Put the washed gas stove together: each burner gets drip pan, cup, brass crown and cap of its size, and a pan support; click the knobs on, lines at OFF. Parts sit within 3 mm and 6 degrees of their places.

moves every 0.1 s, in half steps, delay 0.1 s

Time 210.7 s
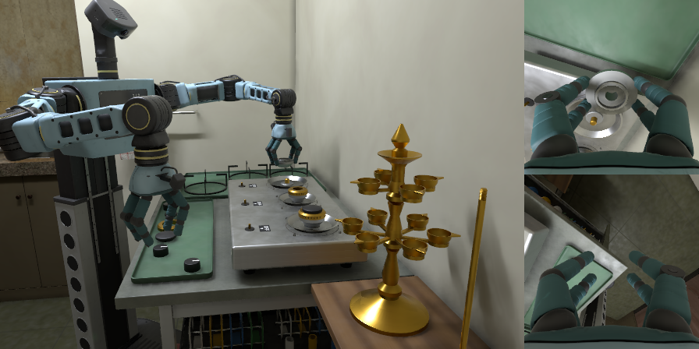C514 R445570421500600499429500429045t518469631i519531631m481531631r481469631e373526448 L519574591500600500592500538055t519536631i519464631m481463631r481536631e470512650

B495508447
B496506458
B497505469
B498503480
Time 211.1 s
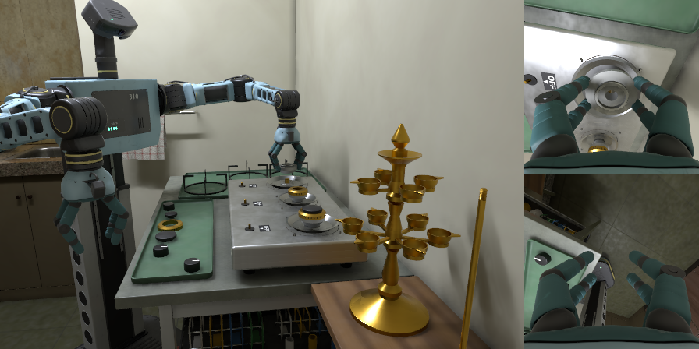C514 R420570415500600499419500441045t518469631i519531631m481531631r481469631e353526452 L520574571500600500597500523055t519536631i519464631m481463631r481536631e481512637

hold
hold
hold
hold
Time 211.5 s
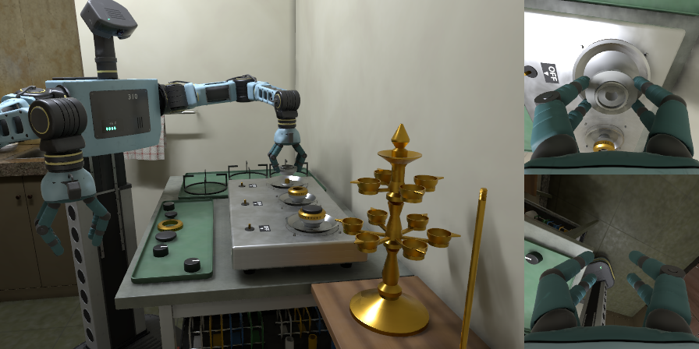C514 R414570414500600499417500444045t518469631i519531631m481531631r481469631e349526454 L519574566500600500598500520055t519536631i519464631m481463631r481536631e483512634

hold
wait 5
L498504499
L496512499
L496528499
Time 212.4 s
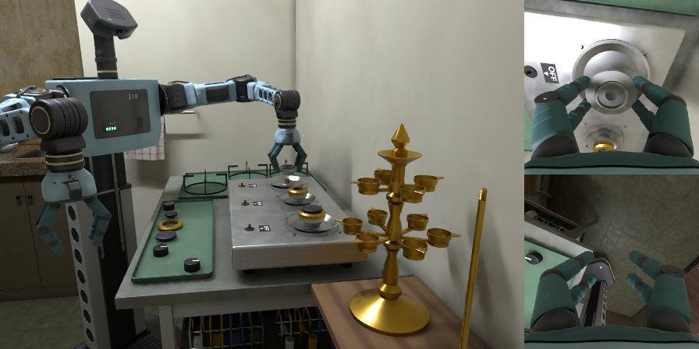C514 R414570414500600499417500444045t518469631i519531631m481531631r481469631e349526454 L519575566500600500598500520055t519536631i519464631m481463631r481536631e483512634

L496540499
L498538499
L498528499
L498516499
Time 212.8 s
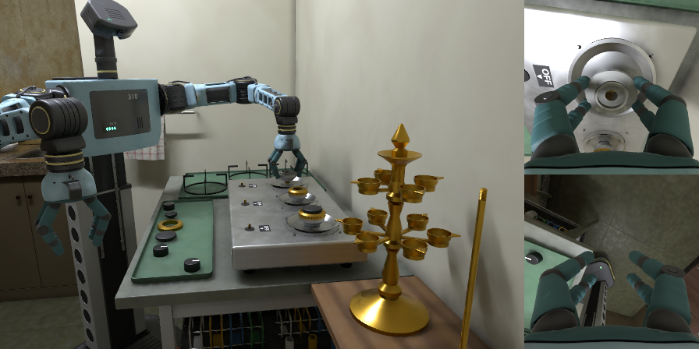C514 R414570414500600499417500444045t518469631i519531631m481531631r481469631e349526454 L519580566500600500598500520055t519536631i519464631m481463631r481536631e483514633

L497508501
hold
hold
hold
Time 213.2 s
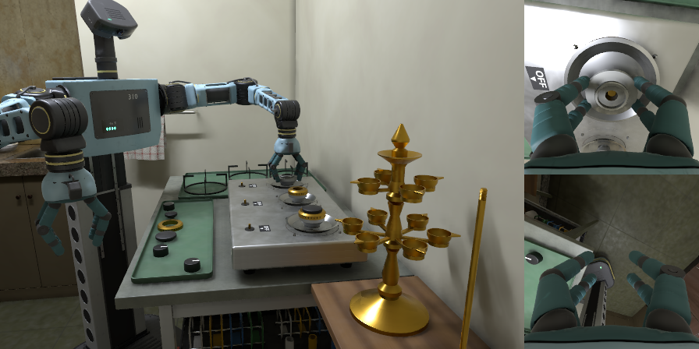C514 R414570414500600499417500444045t518469631i519531631m481531631r481469631e349526454 L519582566500600500598500520055t519536631i519464631m481463631r481536631e483514633

Lt500497500i501505500m501506500r501495500
L497494501t500499500i500499500m500499500r500499500
L497480501t500502500i500498500m500498500r500502500
L494466500t500504500i500496500m500496500r500504500
L477452492500502500500t500511500i500491500m500491500r500510500
L454452480500508500500i500491500m500492500
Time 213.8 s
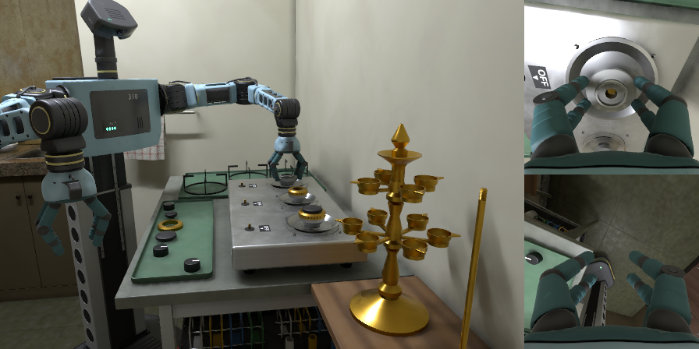C514 R414570414500600499417500444045t518469631i519531631m481531631r481469631e349526454 L519580566500600500598500520060t519538631i519461631m481461631r481538631e483514633

L420464463500524500500t500506500i500494500m500495500r500506500
L387480448500542500500t500501500r500502500
L368496439500558500500e507490473
L361508437499570502500e509488459
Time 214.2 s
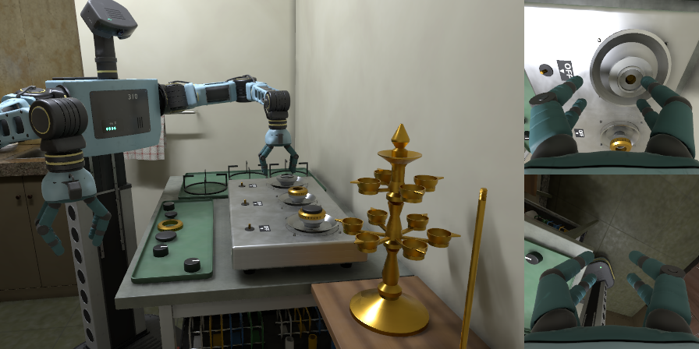C514 R414570414500600499417500444045t518469631i519531631m481531631r481469631e349526454 L510574561501600500600499510076t519547631i519454631m481454631r481546631e483512633

L364514440499576502500e511494453
L370516442499578502500e512496445
L377518446499578502500e511498441
L380518448499578502500e510498432
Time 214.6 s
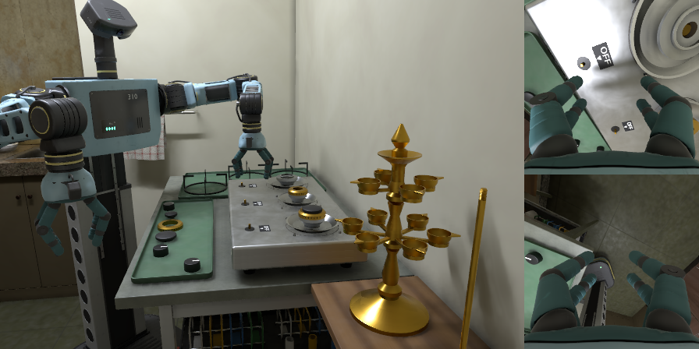C514 R414570414500600499417500444045t518469631i519531631m481531631r481469631e349526454 L489576551501600500596499472076t519546631i519454631m481454631r481546631e485511627

L382518448499578502500e508500425
L382516448499578502500e506498420
L383516446499578502500
L381516446499578502500
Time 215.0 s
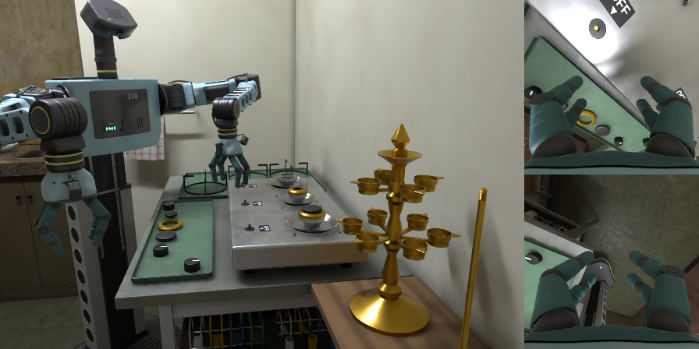C514 R414570414500600499417500444045t518469631i519531631m481531631r481469631e349525454 L471578542501600500576500435076t519546631i519454631m481454631r481546631e486510616

L373518443499578502500
L368522441499578502500
L362530439499572502500
L364540440499564502500
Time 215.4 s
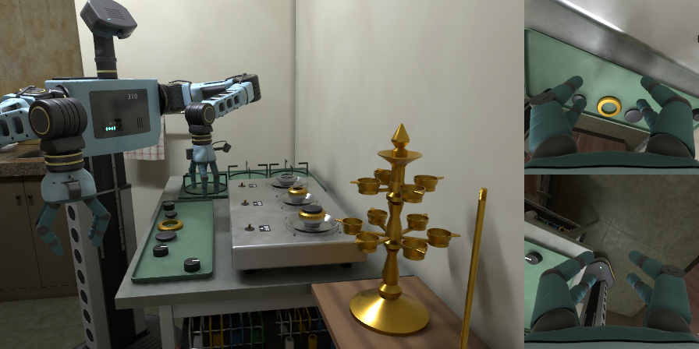C514 R414570414500600499417500444045t518469631i519531631m481531631r481469631e349526454 L452581533500600501543500410076t519546631i519454631m481454631r481546631e485511599

L382552448497548501500
L406560458497532501500e462530412
L439560475
L465552486
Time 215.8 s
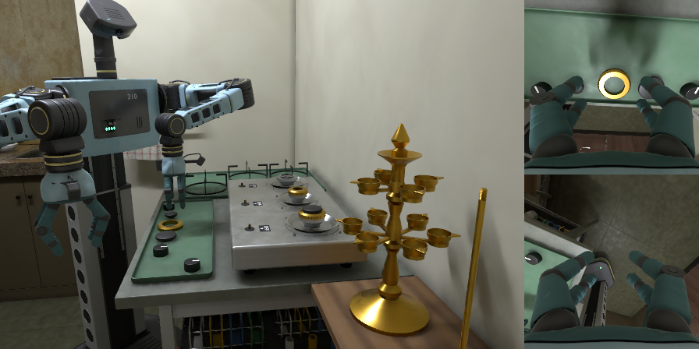C514 R414570414500600499417500444045t518469631i519531631m481531631r481469631e349525454 L433589524500600501514501401076t519546631i519454631m481454631r481546631e480515581

L484540497
L494526500
hold
L499506502
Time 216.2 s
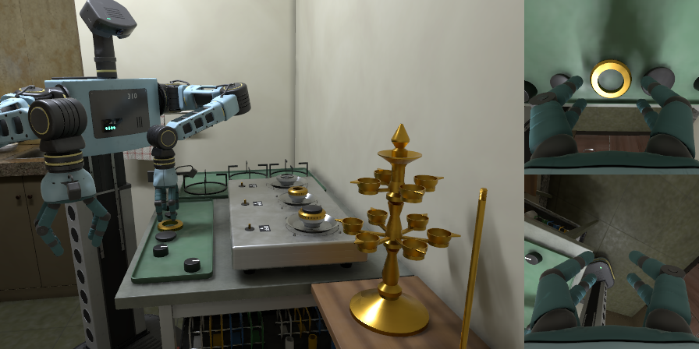C514 R414570414500600499417500444045t518469631i519531631m481531631r481469631e349525454 L429596522500600500511500401076t519546631i519454631m481454631r481546631e477518576

hold
hold
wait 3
L503500505
hold
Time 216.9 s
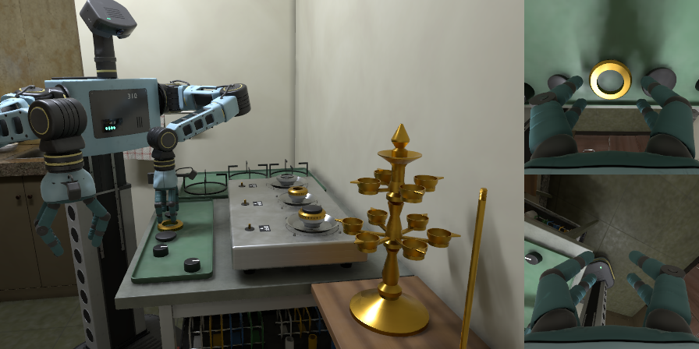C514 R414570414500600499417500444045t518469631i519531631m481531631r481469631e349525454 L428597521500600500512500401076t519546631i519454631m481454631r481546631e477519576

hold
hold
hold
L501516504500502500500
L500532506
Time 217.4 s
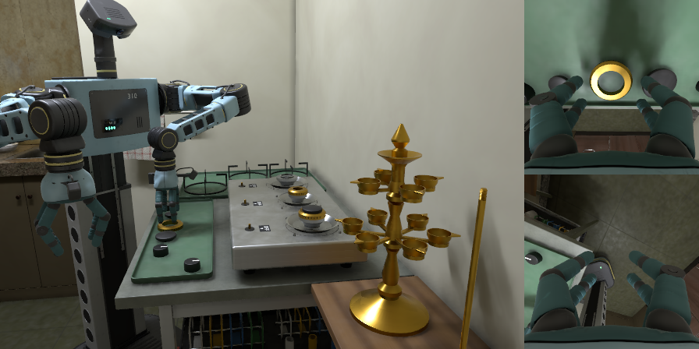C514 R414570414500600499417500444045t518469631i519531631m481531631r481469631e349525454 L429597522500600500511500401076t519546631i519454631m481454631r481546631e477519577

L500542506
L501542504
L501534504
L501524503
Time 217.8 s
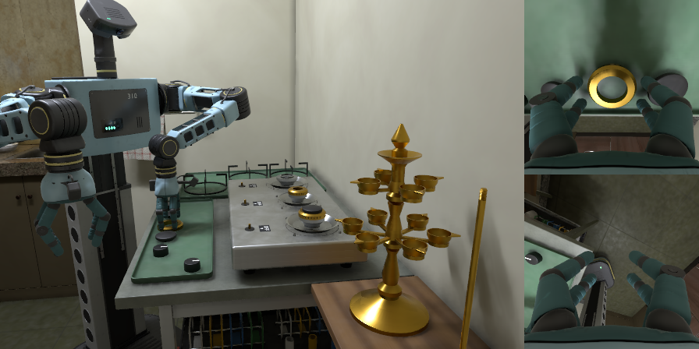C514 R414570414500600499417500444045t518469631i519531631m481531631r481469631e349525454 L429603522500600500511500401076t519546631i519454631m481454631r481546631e477521576

L499514504
hold
hold
hold
L499502502500498500500t500488500i500511500m500511500r500489500
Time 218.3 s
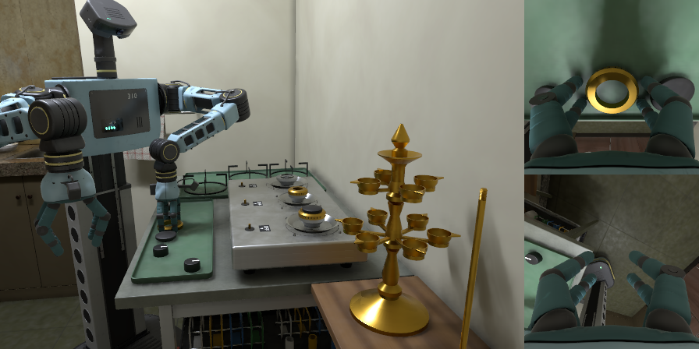C514 R414570414500600499417500444045t518469631i519531631m481531631r481469631e349525454 L429605522500600500511500401076t519546631i519454631m481454631r481546631e477523576

L499502502500496500500
Lt500488500i500511500m500511500r500489500
L501502504t499500500i500501500m500501500r500499500
L501502504t500497500i500505500m500506500r500495500
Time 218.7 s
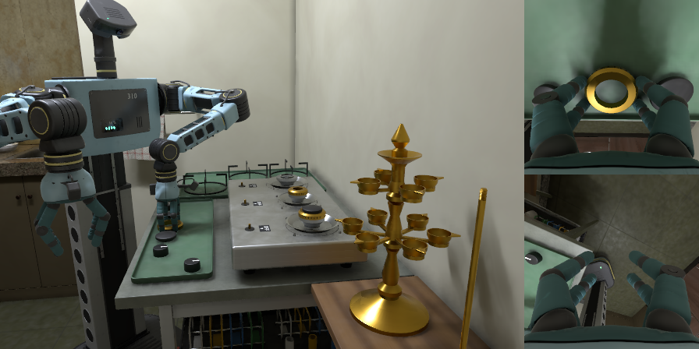C514 R414570414500600499417500444045t518469631i519531631m481531631r481469631e349525454 L429605522500600500512500401063t519539631i519460631m481460631r481540631e477523576

L501500504t500493499i500511499m500511499r500490499
L501492504t500491499i500513499m500513499r500488499
L501480504r500488499
L506454506
L518428510
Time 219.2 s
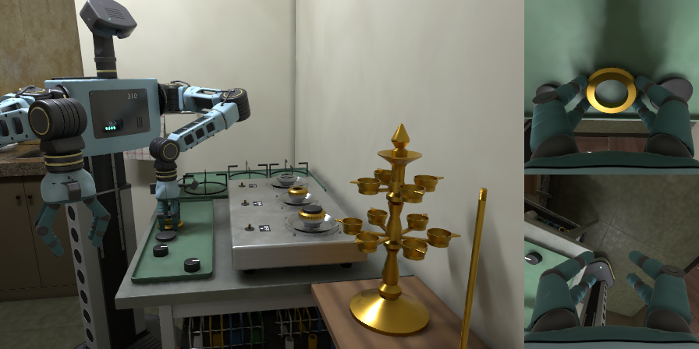C514 R414570414500600499417500444045t518469631i519531631m481531631r481469631e349525454 L429604522500600500512500401061t519538631i519461631m481461631r481539631e477523576

L545404523
L576394538
L607404552
L628420564
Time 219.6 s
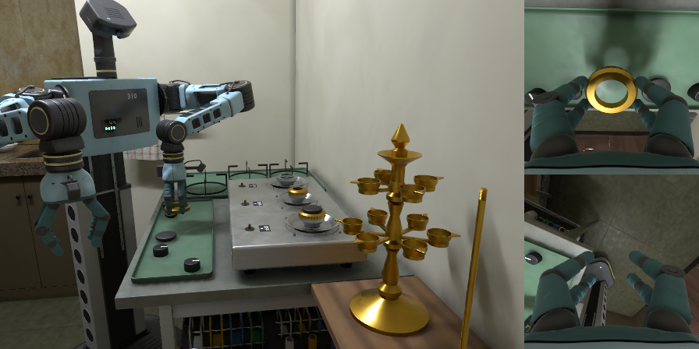C514 R414570414500600499417500444045t518469631i519531631m481531631r481469631e349525454 L436590526500600500512500401061t519538631i519461631m481461631r481539631e480516583

L641440570e530470632
L647452572e520480631
L650462575e509486625
L653464574501502498500
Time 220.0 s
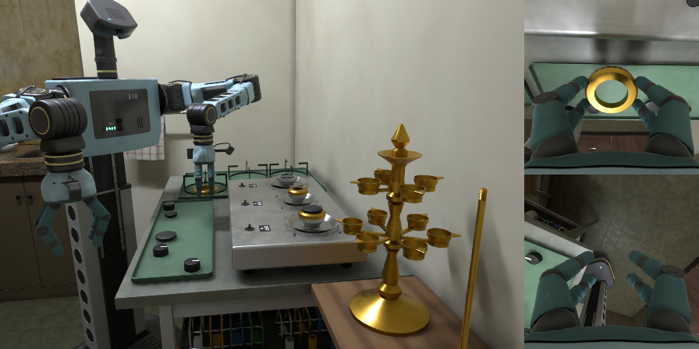C514 R414570414500600499417500444045t518469631i519531631m481531631r481469631e349526454 L458581536500600500512500401061t519538631i519461631m481461631r481539631e486511603

L652466576
L652466576
L654466576
L654466576
